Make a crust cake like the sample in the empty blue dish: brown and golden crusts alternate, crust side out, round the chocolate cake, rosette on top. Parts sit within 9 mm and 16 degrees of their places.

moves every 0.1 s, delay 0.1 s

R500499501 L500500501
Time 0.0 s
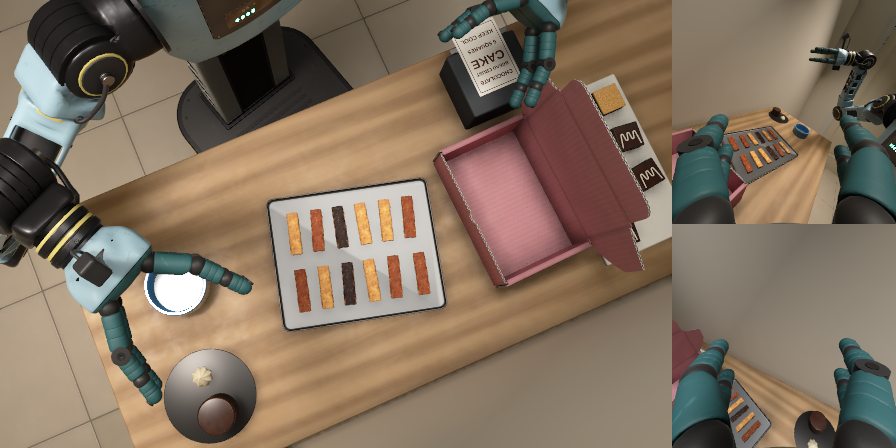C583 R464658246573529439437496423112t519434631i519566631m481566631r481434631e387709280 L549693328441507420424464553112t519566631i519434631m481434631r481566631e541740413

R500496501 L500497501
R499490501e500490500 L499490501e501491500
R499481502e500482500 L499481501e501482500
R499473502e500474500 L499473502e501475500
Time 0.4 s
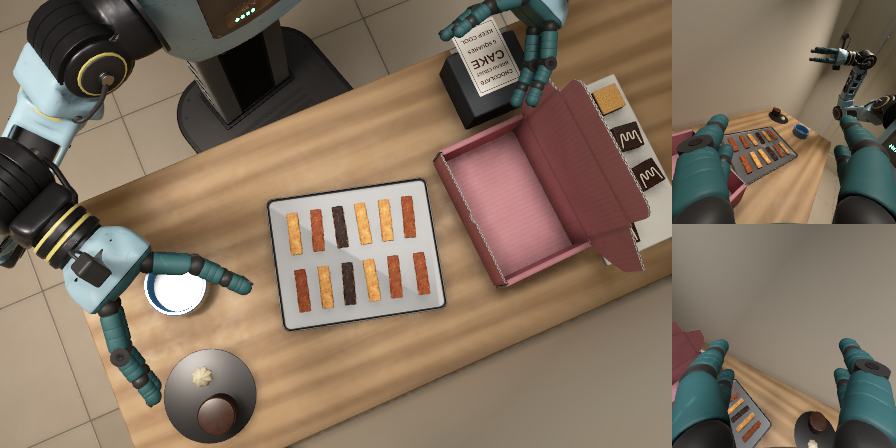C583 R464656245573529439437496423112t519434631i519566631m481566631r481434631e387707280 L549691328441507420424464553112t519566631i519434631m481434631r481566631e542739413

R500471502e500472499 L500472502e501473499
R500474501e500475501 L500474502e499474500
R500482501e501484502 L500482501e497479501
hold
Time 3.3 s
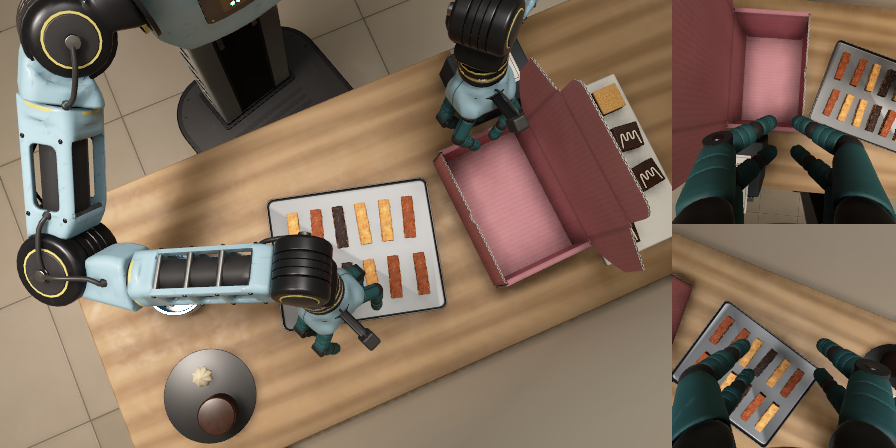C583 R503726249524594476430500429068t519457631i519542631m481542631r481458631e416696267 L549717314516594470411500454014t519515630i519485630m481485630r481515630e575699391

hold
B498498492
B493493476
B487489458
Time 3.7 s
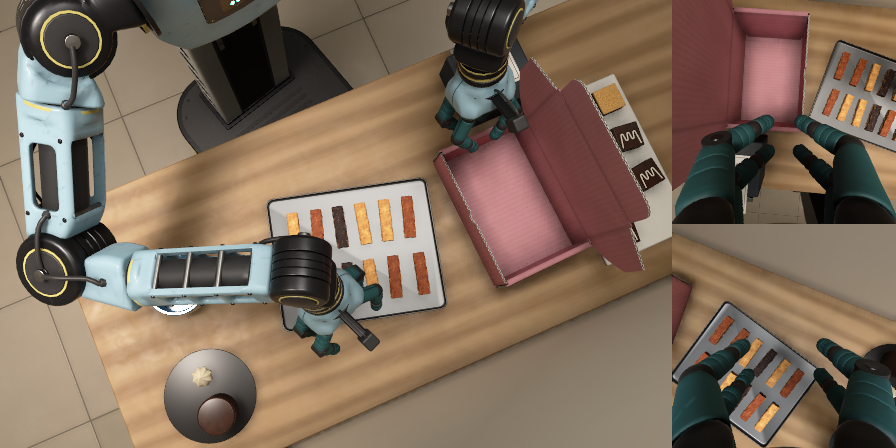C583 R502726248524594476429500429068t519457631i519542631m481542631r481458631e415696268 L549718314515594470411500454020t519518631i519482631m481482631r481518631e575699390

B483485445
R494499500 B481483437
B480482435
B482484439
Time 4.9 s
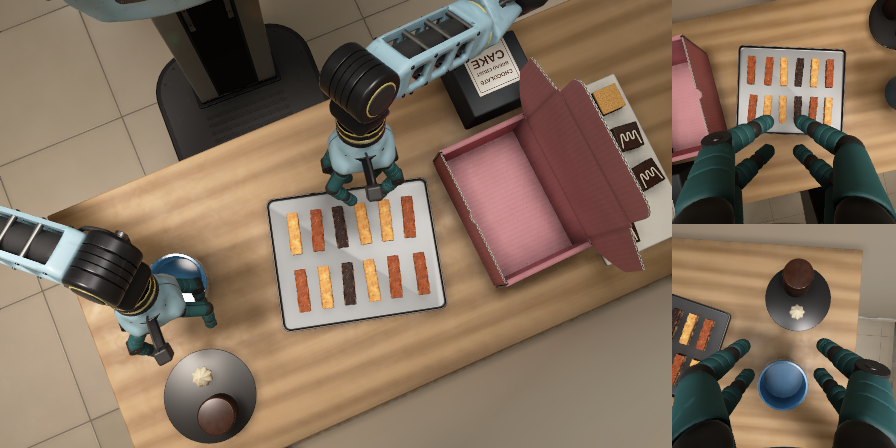C583 R443726246516594470411500454068t519457631i519542631m481542631r481458631e367696291 L508718294505594466401500484021t519519631i519482631m481482631r481518631e556699359

R501499495 L499503500
R506500487 L502508496e503496501
R512501471 L505518491e505494503
R517502456 L506526486e504497503
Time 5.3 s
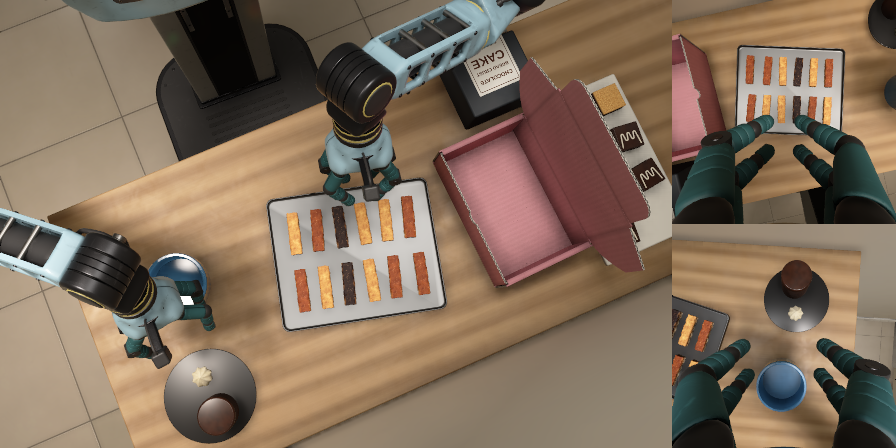C583 R443726245516594470411500454068t519457631i519542631m481542631r481458631e368696291 L508719294506594466401500484021t519519631i519482631m481482631r481518631e556699359

R521502446 L506532484
R522502442 L506534483
R522502442 L506534483
R521502445 L505533484499501500500
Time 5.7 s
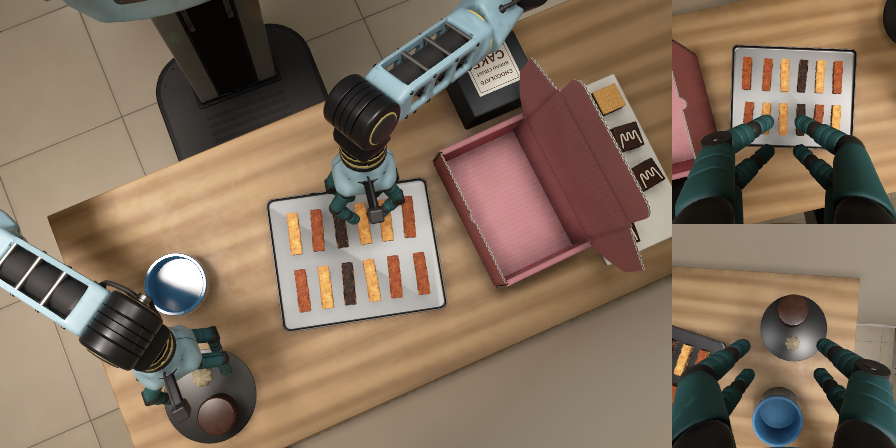C583 R450728227515594471411500454068t519457631i519542631m481542631r481458631e380694285 L510729288506594467401500484021t519519631i519482631m481482631r481518631e557699360

R516502457 L504527488
R511503471 L503520492
R505505486 L501514497
R502507495 L500511499
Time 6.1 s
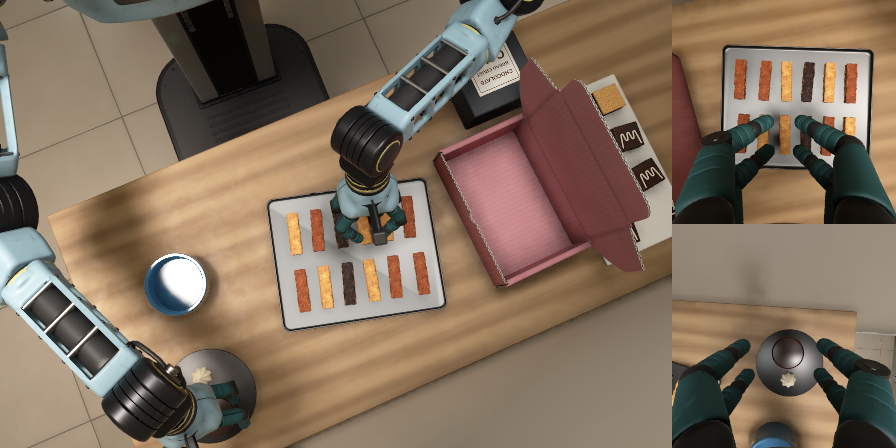C583 R456729211515594471411500454068t519457631i519542631m481542631r481458631e394688281 L511739283505594466401500484021t519519631i519482631m481482631r481518631e555701361

R500506500 L499507500
R499504501 L499504501
hold
hold
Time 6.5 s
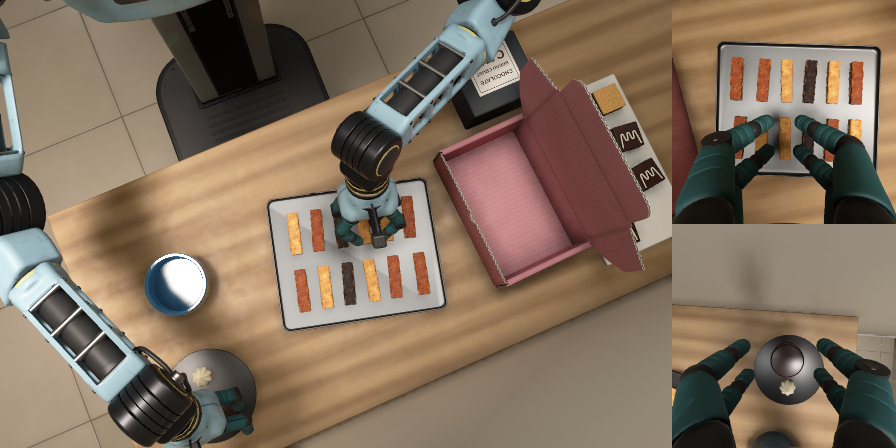C583 R456731209516594470411500454068t519457631i519542631m481542631r481458631e395688281 L511742283505594466401500484021t519519631i519482631m481482631r481518631e555702361

L500500501
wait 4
R500499502 L500499502
hold
hold
hold
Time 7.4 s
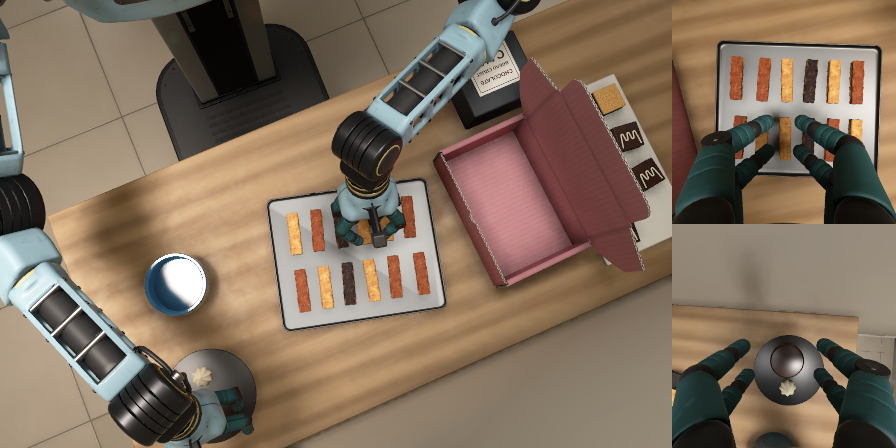C583 R456731209516594470411500454068t519457631i519542631m481542631r481458631e395689281 L512742283505594466401500484021t519519631i519482631m481482631r481518631e555702362

R499501501 L499499501
R498504500499501500500
R498515499
R498526498
R498532499
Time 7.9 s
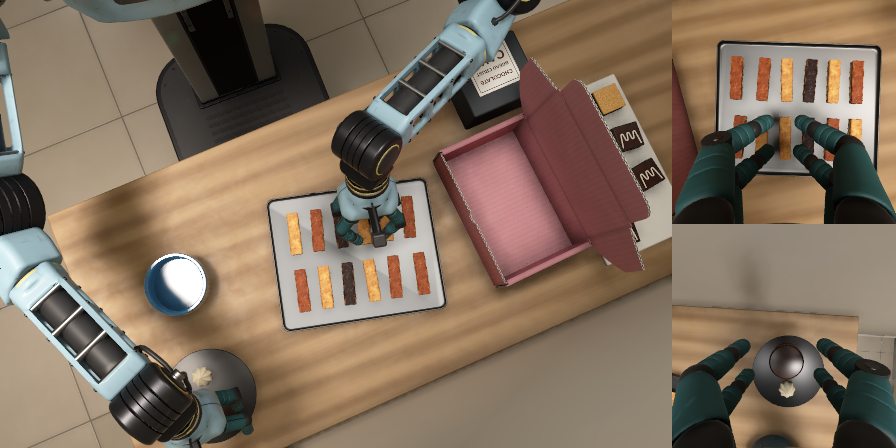C583 R456733209515594469411500455068t519457631i519542631m481542631r481458631e395689282 L511742283505594466401500484021t519519631i519482631m481482631r481518631e555702362

R498532500
R499525500
R500517501
R500509501
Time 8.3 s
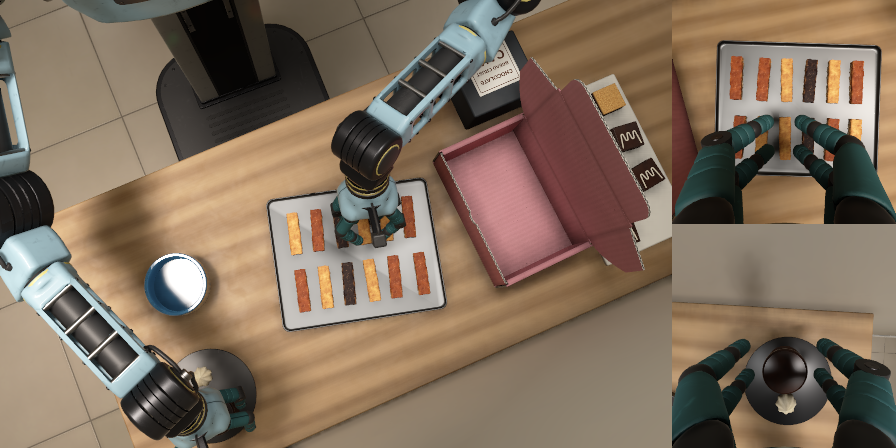C583 R455744208515594469411500455068t519457631i519542631m481542631r481458631e396692283 L511742283505594466401500484021t519519631i519482631m481482631r481518631e555702361

R499504502t500505500i500496500m500496500r500504500
hold
Ri500496500m500496500r500504500
Rt500505500i500496500m500496500r500504500
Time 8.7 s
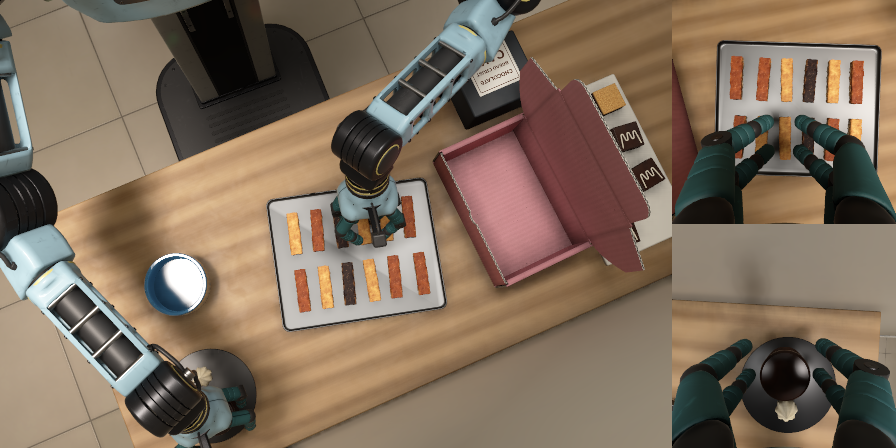C583 R455747208515594469411500455063t519461631i519540631m481540631r481460631e397693283 L511742283505594466401500484021t519519631i519482631m481482631r481518631e555702362

R500499501t500505500i500495500m500495500r500505500
hold
Ri500496499m500496499r500504499
Rt500504499i500492499m500491499r500508499
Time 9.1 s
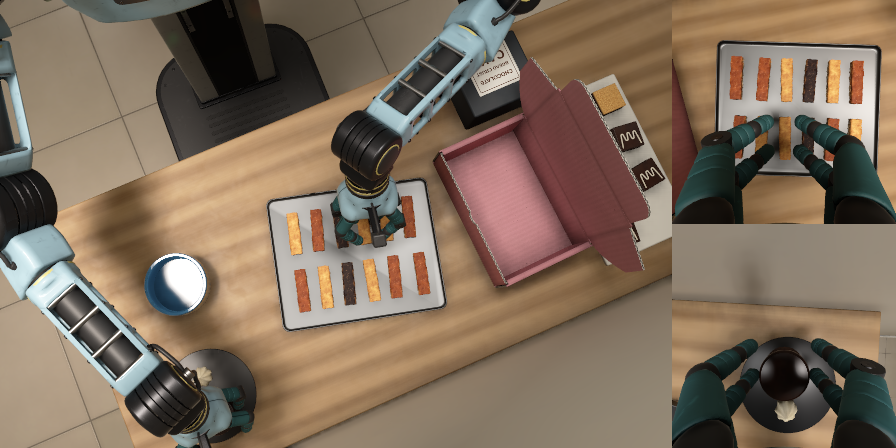C583 R455747208515594469411500455053t519466631i519535631m481536631r481464631e397693283 L511742283505594466401500484021t519519631i519482631m481482631r481518631e555702361

R499498501t500505499i500491499m500490499r500510499
R499493501t500507499i500490499m500487499r500512499
R499485502t500498501i500503501m500498500r500502500
R499473503t500496501i500506501m500498500r500502500
